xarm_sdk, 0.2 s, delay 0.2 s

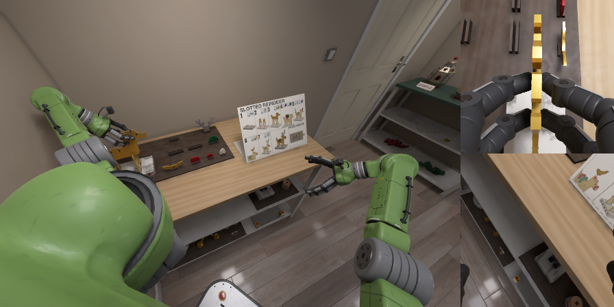R 623 -12 140, -9 78 -62, 89 34 29, 126, tips 18 -74 147, 18 74 147, -18 74 147, -18 -74 147. L 324 719 214, 47 -32 -82, -56 -83 0, 0, tips 19 7 146, 18 -9 146, -18 -9 146, -18 7 146. Base. Head 33 45. Camera 102 47 679, 59 38 -71, 54 -84 0
right.set_servo_cartesian([623.5, -12.4, 140.5, 154.7, -46.5, 129.7])
right.set_gripper_position(850)
right.move_thumb(18.4, -73.8, 146.7)
right.move_index(18.4, 73.6, 146.7)
right.move_middle(-18.4, 73.6, 146.7)
right.move_ring(-18.4, -73.6, 146.7)
left.set_servo_cartesian([324.5, 719.4, 214.1, 179.9, -34.7, -34.2])
left.set_gripper_position(0)
left.move_thumb(18.6, 6.7, 145.8)
left.move_index(18.4, -8.8, 145.9)
left.move_middle(-18.4, -8.7, 145.6)
left.move_ring(-18.4, 7.0, 145.7)
base.move(0.0, 0.0, 0.0)
head.move(32.5, 45.0)

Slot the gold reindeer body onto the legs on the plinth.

right.set_servo_cartesian([623.5, -12.3, 140.4, 154.6, -46.5, 129.7])
left.set_servo_cartesian([324.3, 719.8, 204.1, 179.9, -34.6, -34.2])
left.set_gripper_position(1)
left.move_thumb(18.6, -14.4, 133.2)
left.move_index(18.4, 21.9, 126.9)
left.move_middle(-18.4, 20.2, 128.6)
left.move_ring(-18.4, -22.5, 127.0)
base.move(-0.1, -0.1, 0.0)
